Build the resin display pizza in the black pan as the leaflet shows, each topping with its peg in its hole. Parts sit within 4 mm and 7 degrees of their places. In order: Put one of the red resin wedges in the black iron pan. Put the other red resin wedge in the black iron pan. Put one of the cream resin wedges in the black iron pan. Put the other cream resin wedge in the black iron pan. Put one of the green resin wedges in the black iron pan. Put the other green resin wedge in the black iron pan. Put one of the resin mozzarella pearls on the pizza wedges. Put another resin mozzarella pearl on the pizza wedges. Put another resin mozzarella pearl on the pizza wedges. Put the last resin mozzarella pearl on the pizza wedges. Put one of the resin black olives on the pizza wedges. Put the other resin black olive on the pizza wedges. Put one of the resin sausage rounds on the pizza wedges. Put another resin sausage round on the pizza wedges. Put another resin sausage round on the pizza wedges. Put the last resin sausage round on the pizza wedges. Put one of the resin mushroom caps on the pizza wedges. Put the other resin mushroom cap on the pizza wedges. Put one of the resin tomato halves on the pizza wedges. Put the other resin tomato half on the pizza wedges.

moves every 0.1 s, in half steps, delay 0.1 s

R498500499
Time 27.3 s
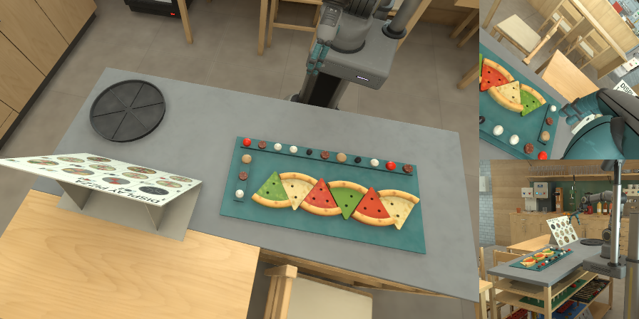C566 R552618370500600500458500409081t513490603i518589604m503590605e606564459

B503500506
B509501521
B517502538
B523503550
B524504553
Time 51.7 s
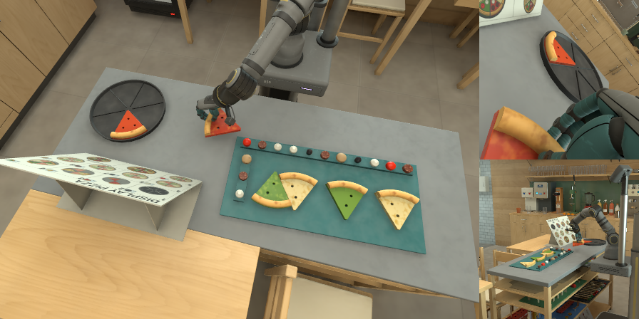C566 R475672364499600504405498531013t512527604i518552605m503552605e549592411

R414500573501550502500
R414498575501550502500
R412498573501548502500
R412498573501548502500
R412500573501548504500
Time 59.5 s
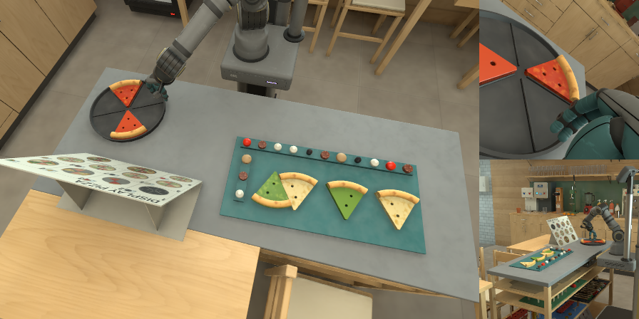C566 R437675386500600497414502551034t513516605i518562605m504562605e513591421

R599500439500452500500
R598500441500452500500
R598500441500452500500
R598500441500452500500
R598500441500452500500
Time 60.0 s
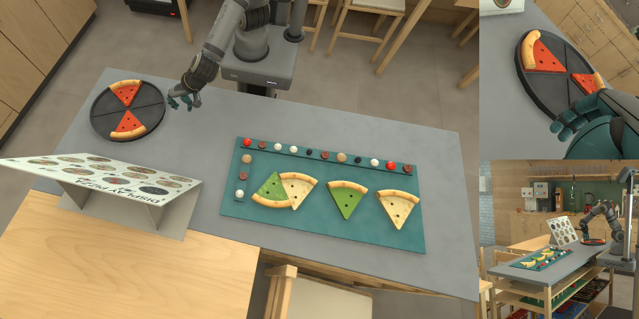C566 R455675375500600498402501522034t513516605i518562605m504562605e518587428

R599500439500452500500
R598500441500450500500
R598500441500450500500
R598500441500450500500
R599500439500452500500
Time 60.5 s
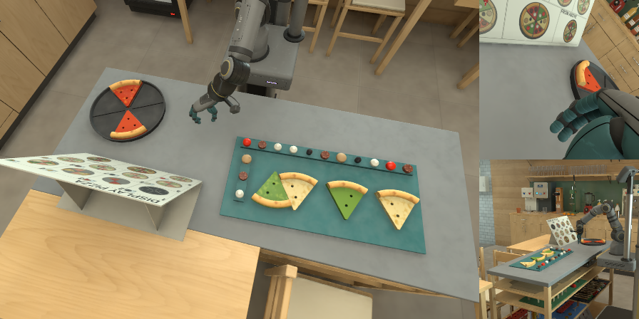C566 R478675361501600498401500483034t513516605i518562605m504562605e522586432

R599500439501452502500
R599500439499452502500
R598500441500452500500
R598500441500452500500
R598500441500450500500
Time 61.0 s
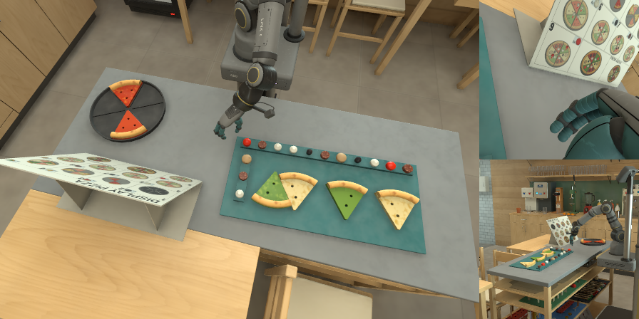C566 R496675349500600499412499453034t513516605i518562605m504562605e525587431

R598500441500450500500
R596500440500450500500
R596500440501452498500
R596498440501452498500
R599498439500452500500
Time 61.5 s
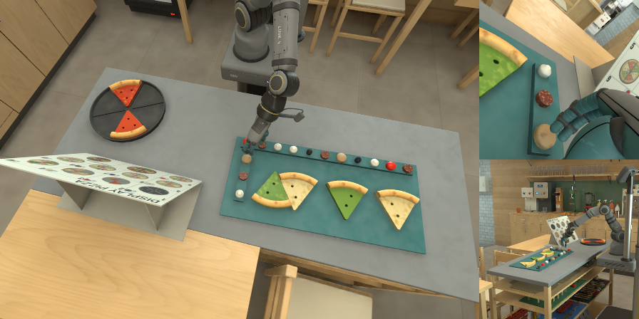C566 R517676337500600500433500426034t513516605i518562605m504562605e529590427

R598500441500450500500
R598500441500450500500
R596500440501452498500
R592500441501454498500
R581504449499458498500
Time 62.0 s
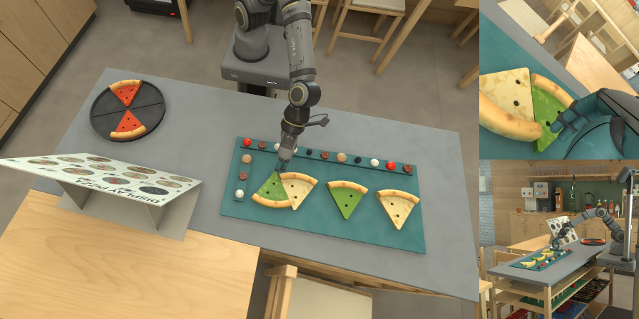C566 R538675324499600500463500407034t513516605i518562605m504562605e531595420

R566508459499466498500
R541506474498478499500
hold
hold
hold
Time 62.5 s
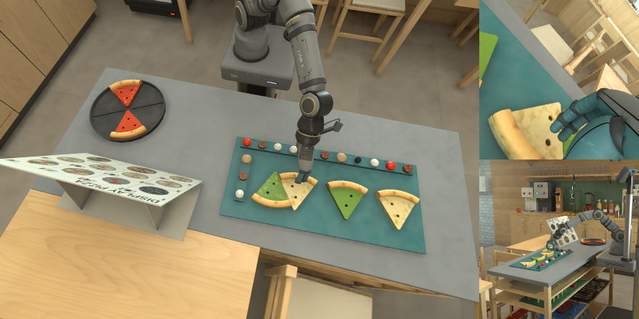C566 R548677317500600500481500402034t513516605i518562605m504562605e531600413

hold
hold
hold
R496500501
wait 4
R498516501t500507500i500495500m500495500
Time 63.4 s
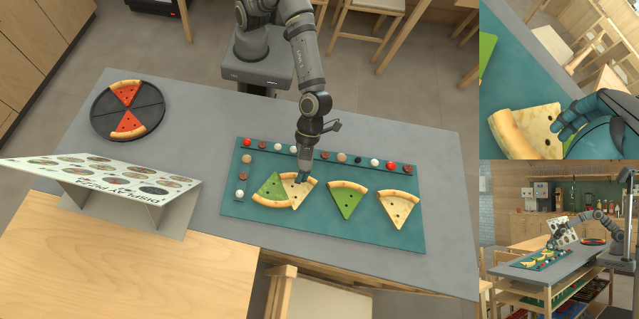C566 R548677317500600500481500402034t513516605i518562605m504562605e531600413

R499532502501500498500
R500542500i500495500
R500540500t500505500i500495500m500495500
R500532500t500505500i500495500m499495500
R499522502i500495500
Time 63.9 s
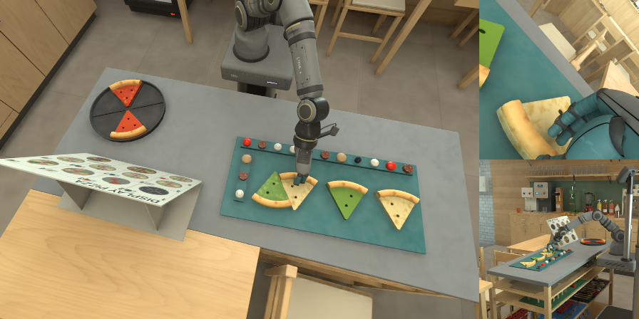C566 R548684317500600500481500402018t513524605i518555605m504555605e533602412

R498512501t499500500i500495500m500495500
R498508501t500504499i500498500m500499500
Rt501512496i500494498m500497498
Rt502520493i500490496m500495497
Rt502521492i499489495m500494497
Ri499488496
R498498499
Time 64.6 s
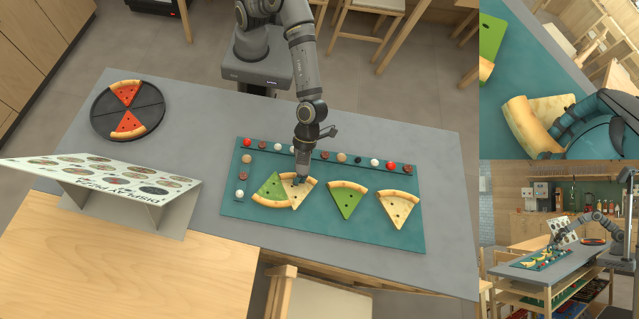C566 R548685317500600500481500402014t513526604i517553605m503554605e533602411

R498488499
R498474499m501493498
R498454499
R486442506500496500500
R461438518500486500500
R432448534502476501500
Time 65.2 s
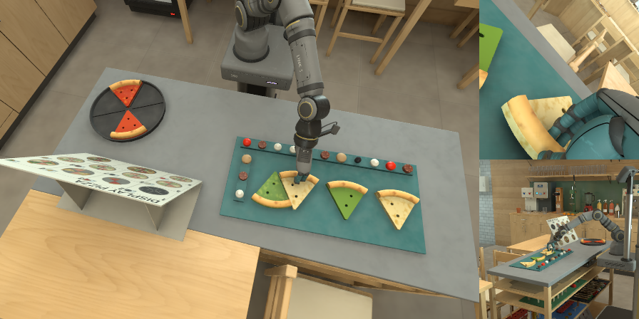C566 R548680317500600500482500402014t513527604i517553605m504554605e531600413

R405462549502466501500
R390478558499458502500
R380490563499454502500t501518494i500487495
R377496564499454502500
R375498564501454502500
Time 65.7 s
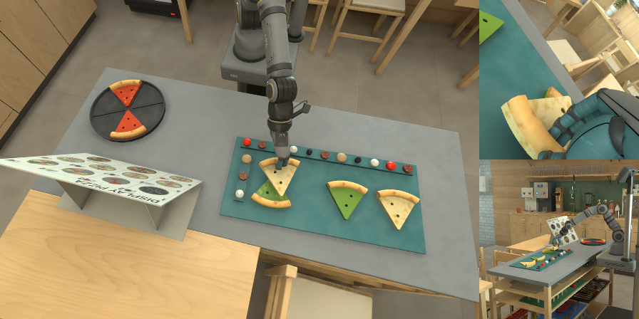C566 R527673328499600500508500400014t513527604i517553605m504554606e510589424

R375498564501454502500
R376496562502454501500
R378496563500452500500
R378496563500452500500
R378496563500452500500
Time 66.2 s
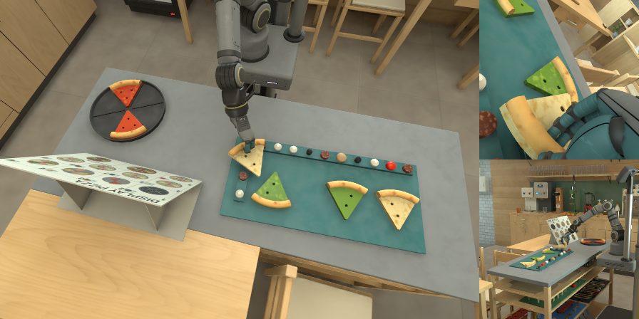C566 R504673341497600501537502407015t513526604i518553605m504554606e495588432

R378496563502454499500
R375498564502454499500
R375498564502454501500
R375500564502452501500
R377500564504452501500
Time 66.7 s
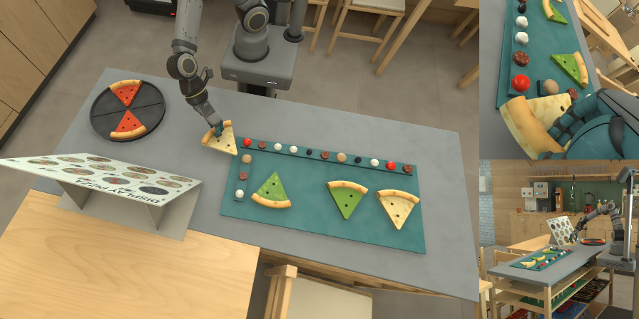C566 R477672355496600500568503427015t512526604i518553605m504554606e478593441

R377500564504454501500
R375500564504454501500
R375500564504454501500
R377500564504454501500t503519493m500492496
R389502560504458501500
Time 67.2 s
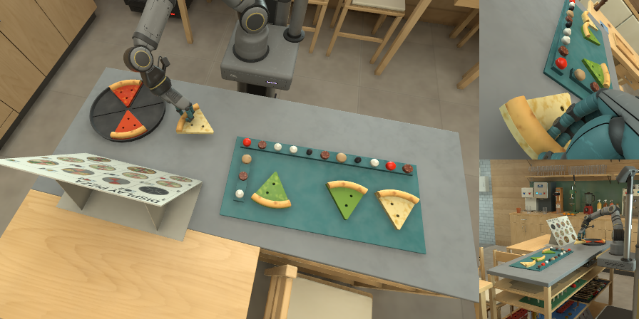C566 R454672367495600500587504450015t512526604i518553605m504554606e469600442

R405502549504464501500
R431502536504474501500
hold
R485500510
R495500503
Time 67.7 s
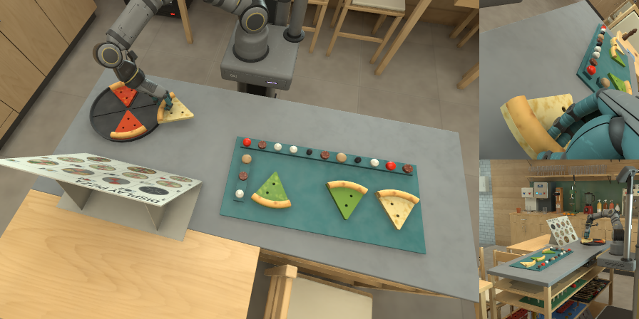C566 R436672377494600501596506472014t513526604i518553605m504554605e461609440

hold
hold
B500499500
B500494500
B500483500
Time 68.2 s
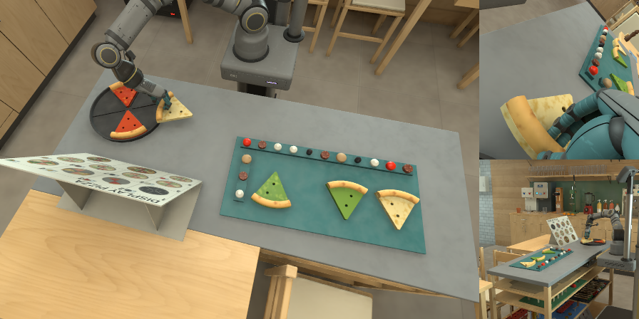C566 R436672377494600501596506473014t513526604i518553605m504554605e460609440

B500470500
B500459500
B500450500
B500443500
B500438500
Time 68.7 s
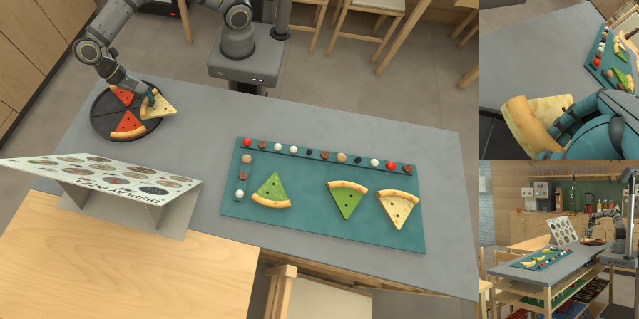C566 R416672382494600501596506473014t513526604i518553605m504554605e438609446

B500435500
B500435500
B500438500
B500443500
B500451500
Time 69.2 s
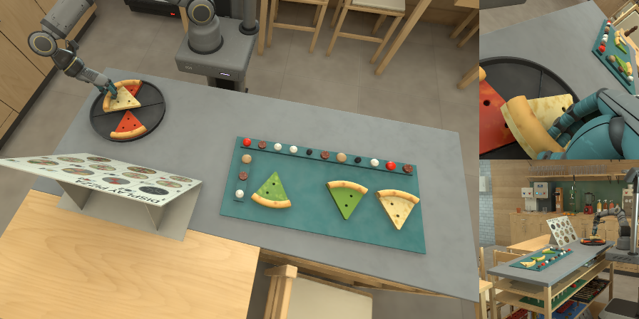C566 R386672390494600501596506473014t513526604i518553605m504554605e412609452

B500460500
B500471500
B500483500
hold
hold
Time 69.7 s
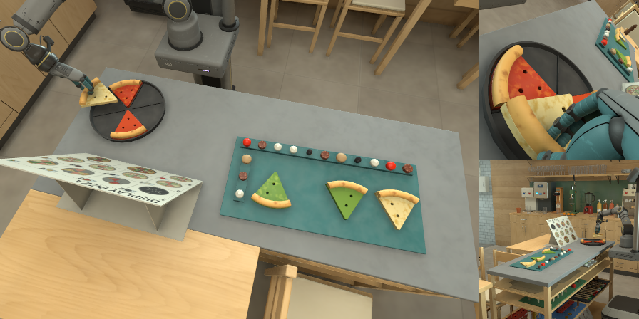C566 R367672394494600501596506473014t513526604i518553605m504554605e393609457

hold
hold
R502522501499502498500
R506542502
R506546502500502500500
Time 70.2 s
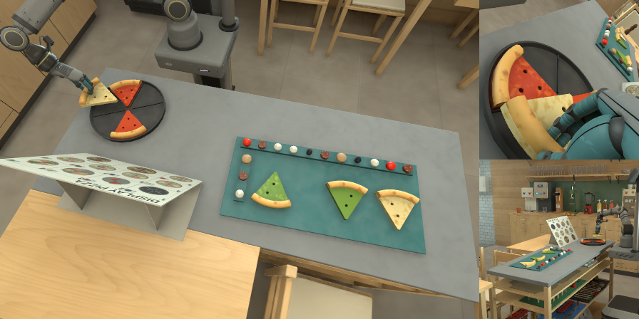C566 R367673394494600501596506472014t513526604i518553605m504554605e393609457

R504536501501502504500
R504526499
R507522498
R511518497500500500500
R516514496499500496500
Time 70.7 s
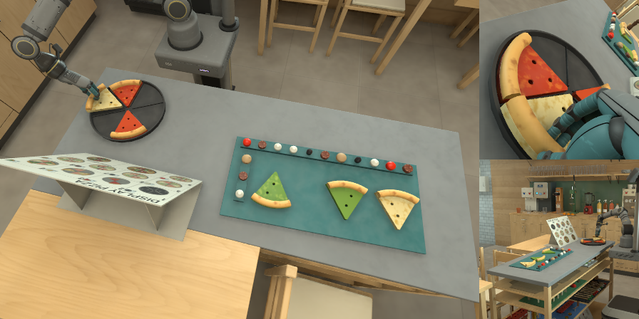C566 R368681394493600501595507471014t513526604i518553605m504554605e392610457

R511512497497500489500
R505514497494500484500
R498516499494500484500
R498516499496500484500
hold
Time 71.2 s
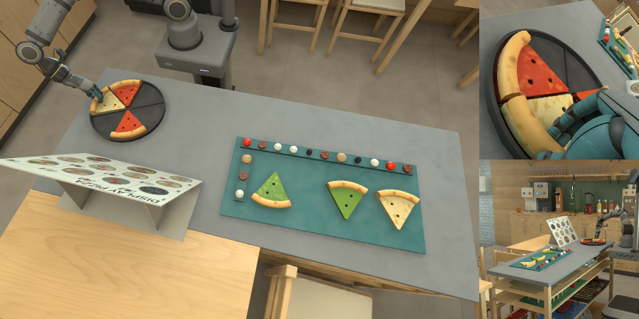C566 R370684394500600499596500471014t513526604i518553605m504554605e390613457

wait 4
Rt502514496i499491497m500494498
Rt501505499i500497499m500498499
R500498500t500499500i500501500m500501500
R500496500t500499500i500501500m500501500
R500490500t500498500i500502500m500502500
R500480500t500498500i500502500m500502500
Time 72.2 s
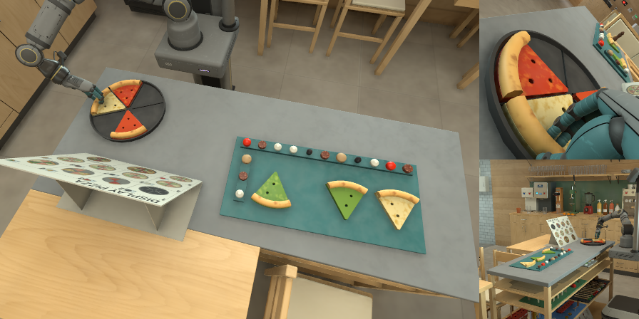C566 R370685394504600498596496471018t513524605i518554605m504555605e389616457

R500464500t500494500i500505500m500506500
R505454497t500492500i500507500m500507500
R526452489500508500500m500505500
R552460478500516500500
R584474462502526501500
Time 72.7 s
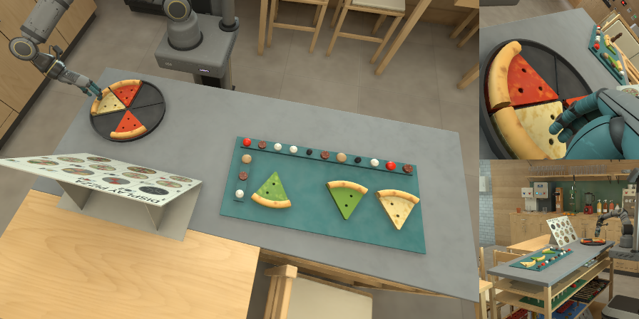C566 R372678393504600498595496469033t513517605i518562605m504562605e392610458

R610486451502534501500
R627496443502540499500
R634498441502542499500
R636500441502542501500
R636500441500542500500
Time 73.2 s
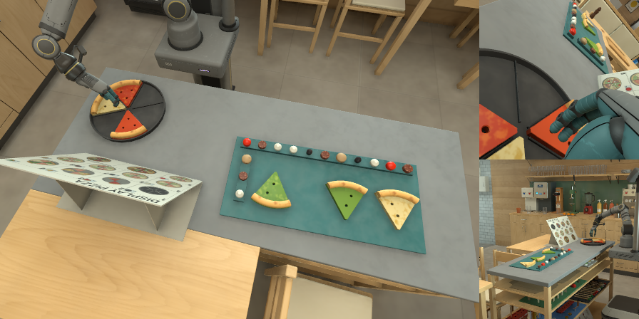C566 R395675382503600499584497446034t513516605i518562605m504562605e402598459

R636500439500542500500
R634498439500542500500
R634498439502542501500
R634500439500542500500
R636500439500542500500
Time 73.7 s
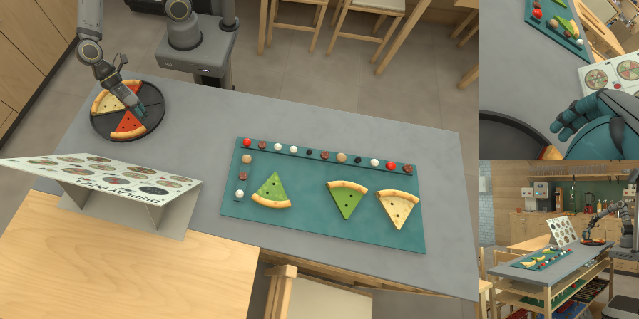C566 R423675369502600500565498424034t513516605i518562605m504562605e415591454

R636500439500542500500
R636498439500542500500
R636498439500542500500
R637496438499542502500
R637496438499542502500e611506455
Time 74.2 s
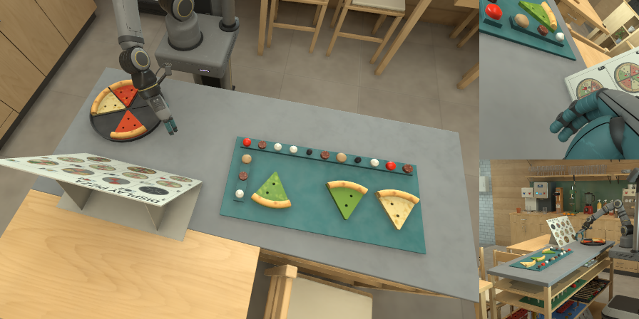C566 R451676357502600501539500408034t513516605i518562605m504562605e432588444

R635494437498542501500
R632496438498542501500
R632496438498542501500
R634496439497542503500
R634496439497542503500
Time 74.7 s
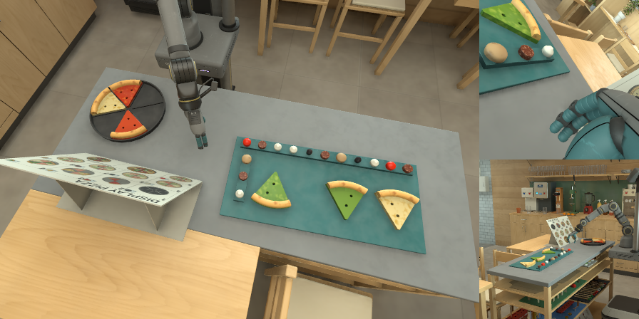C566 R475676345502600501513501401034t513516605i518562605m504562605e451592437

R634496441497540503500
R619496447497536503500
R600498458497530503500
R564498473498520501500
R533500487
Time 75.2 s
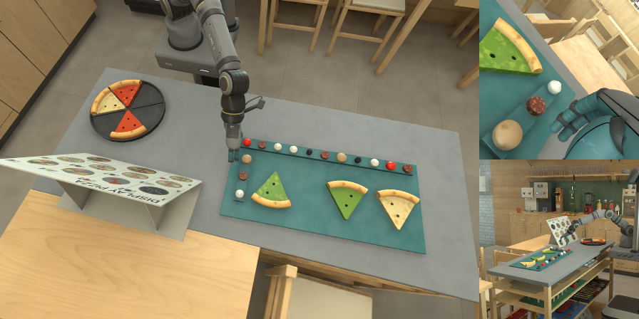C566 R503675332500600501484501401034t513516605i518562605m504562605e475609428

hold
hold
hold
R498498499
B500501500
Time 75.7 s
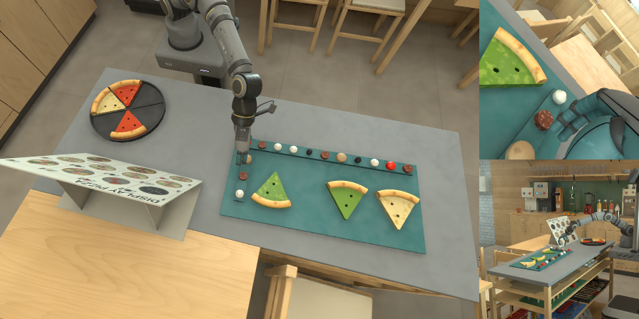C566 R505676331500600500481500402034t513516605i518562605m504562605e476611427

B500507500
B500516500
B500525500
B500533500
B500540500
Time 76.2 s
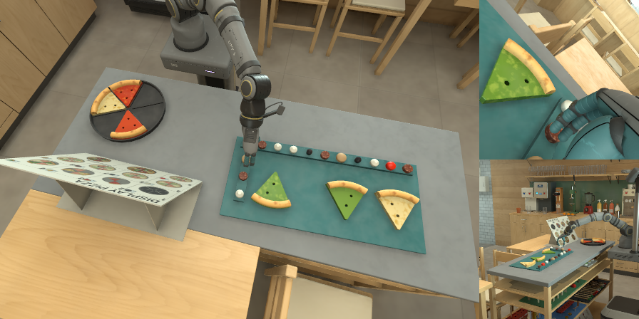C566 R513675329500600500481500402034t513516605i518562605m504562605e482611426

B500548500
B500554500
B500560500
B500564500
B500567500
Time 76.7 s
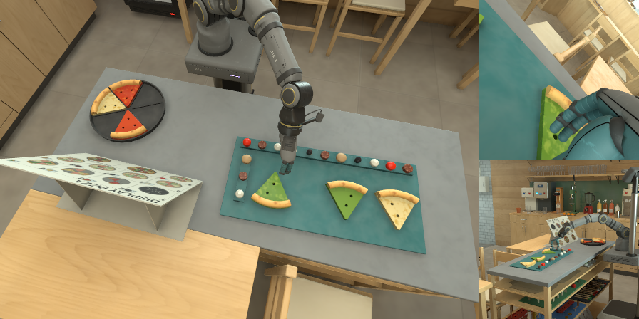C566 R540675323500600500481500402034t513516605i518562605m504562605e507611420

B500569500
B500571500
B500571501
B500570501
B500567500
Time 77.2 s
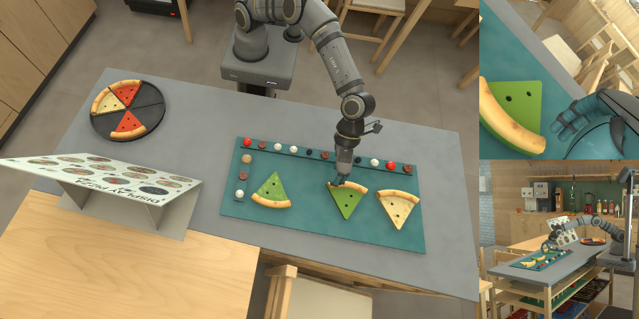C566 R581676313500600500481500402034t513516605i518562605m504562605e551611409

B500564500
B499559500
B500554500
B500547500
B500540500
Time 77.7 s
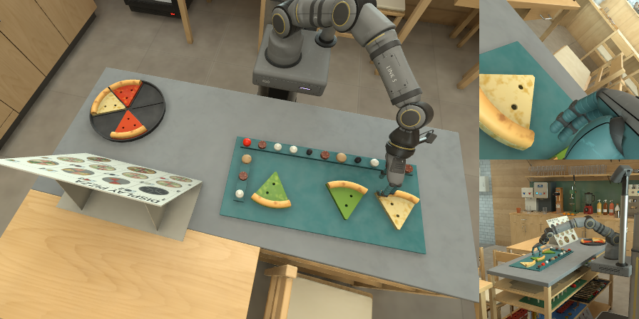C566 R611676306500600500481500402034t513516605i518562605m504562605e581610402

B500533500
B500525500
B500515500
B500506500
R496498501500500500500
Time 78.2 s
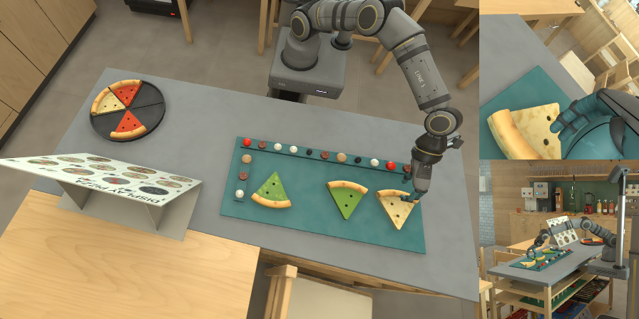C566 R622676303500600500481500402034t513516605i518562605m504562605e592610399

hold
hold
R501522498t500504500i500498500m500498500
R501542498t500507500i500495500m500495500
R501552498
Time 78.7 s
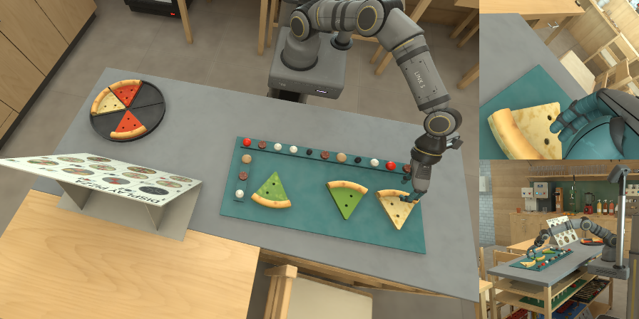C566 R622677303500600500481500402032t513517605i518561605m504562605e592611399

R501546498t500505500i500495500m500495500
R500534500t500505500i500495500m500495500
R498522499i500495500m500495500
R498512499t499504500i500495500m500495500
Rt499499500m500499500
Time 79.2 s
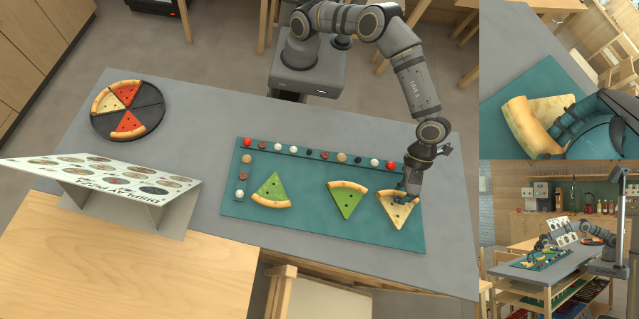C566 R622685303500600500482500402017t513524605i518553606m504554606e594615398

Rt500508498i500496499m500498499
Rt501516495i500492497m500496498
Rt502522492i499489495m500494497
R498504501
R498498501i499489496m500494498
R498490501
R498474499
R498454499
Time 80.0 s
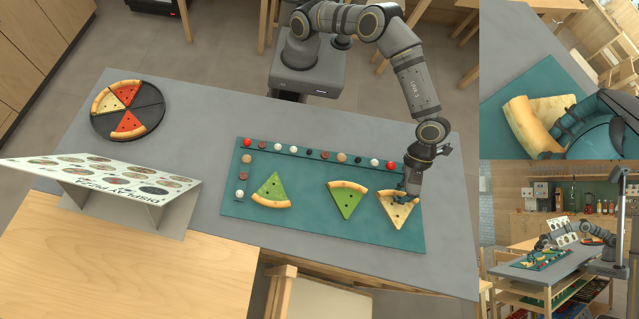C566 R622685303500600500481500402015t513526604i517553605m503554605e594614398

R484440506500504500500
R456436516500512500500
R423444528500520500500
R393462540500526500500
R374480547501530498500
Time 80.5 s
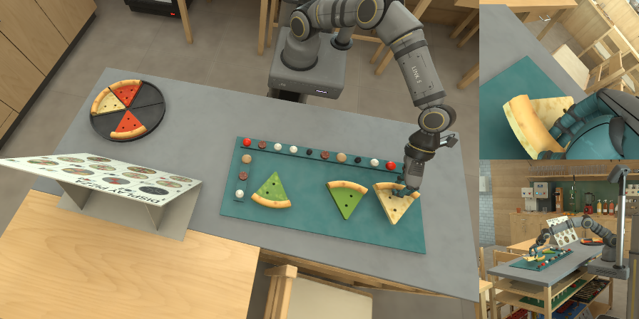C566 R612673306500600500473500404014t513527604i517553605m503554605e590604403

R365492550501532498500
R360496551500534500500
R360498551500534500500t501518494i500487496m501492497
R360498551502534501500
R360498551502534499500
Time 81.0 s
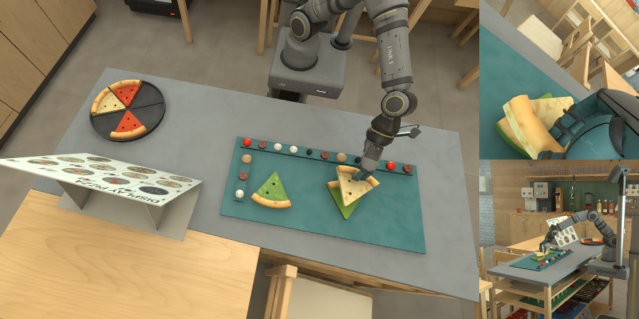C566 R584672317501600499451500413014t513526604i517553605m504554605e582593412

R360498551502534501500
R360498551500534500500
R361498549500534500500
R363500550501534498500
R362500552502534499500
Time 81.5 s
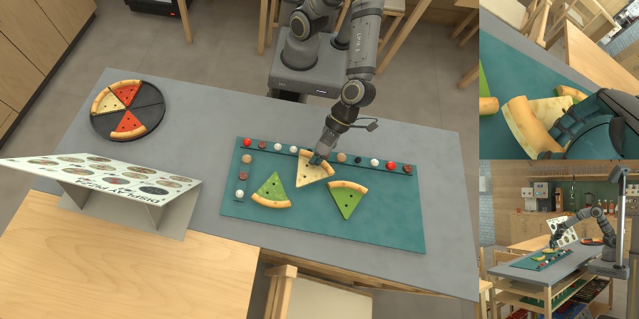C566 R559672327502600499433501426014t513526604i517553605m504554605e576589417

R362500552502534499500
R360498551502534501500
R363498550502534501500
R363498550500534500500
R363500550500534500500
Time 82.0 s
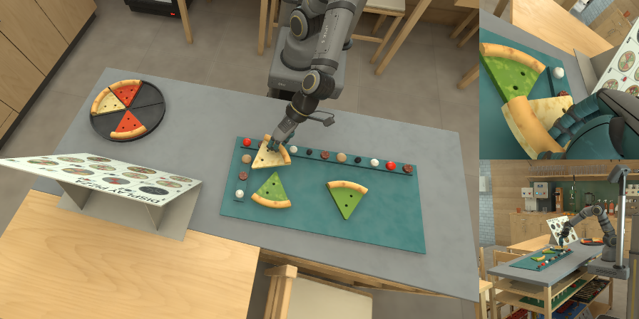C566 R530672338503600500417502444014t513526604i517553605m504554605e569586420

R362500552500534500500
R363498550502534501500
R363498550502534501500
R363498550502534501500
R362498552501534498500
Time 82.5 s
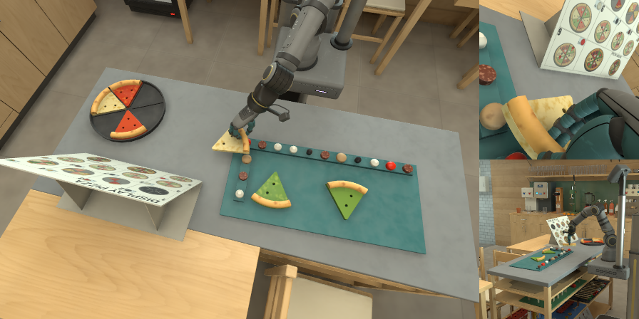C566 R502672349503600500406503466014t513526604i517553605m504554605e564587418

R362498552501534498500
R360498551500534500500
R363500550502534501500
R363500550502534501500
R363500550502534501500
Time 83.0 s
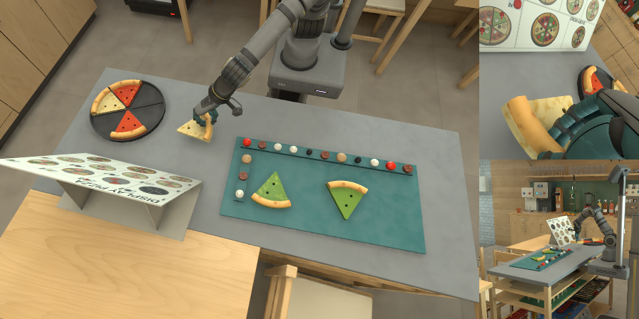C566 R471672360505600500400505492014t513526604i517553605m504554605e551592409

R363498550500532500500
R362498552500532500500
R364500552500532500500
R365506550502534501500
R381516545502530501500
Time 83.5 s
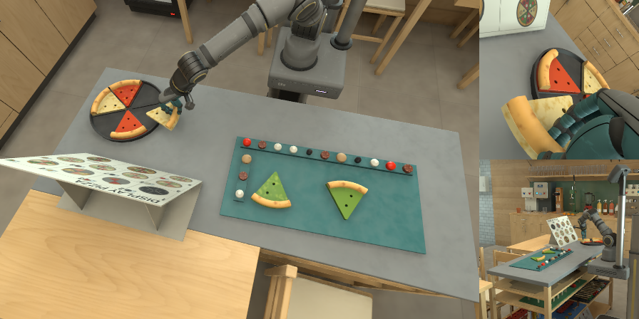C566 R445672370505600500401505514014t513526604i517553605m504554605e538600404

R405528535502524501500
R437530523499516502500
R465522513
R486510504
hold
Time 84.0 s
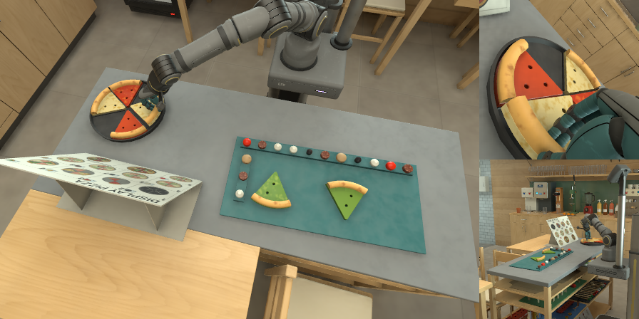C566 R429678377505600500404505528014t513526604i517553605m504554605e523613402

hold
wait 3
R502498499
hold
hold
R502498501
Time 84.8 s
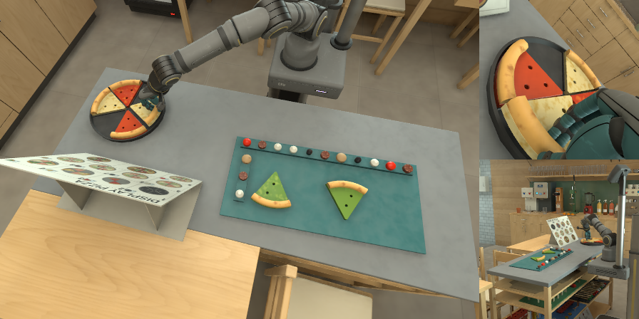C566 R429678376505600499404505527014t513526604i517553605m504554605e524613402

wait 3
R500508500
R498518499499500498500
R498526501
R496526501
R491518504499500502500
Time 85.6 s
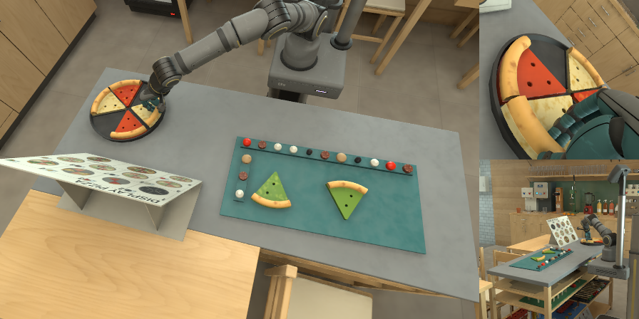C566 R429680376506600499404506527014t513526604i517553605m504554605e523614402

R484514504501500504500
R487512502503500511500
R496516501506500516500
R502516499505500518500
R502514501504500516500
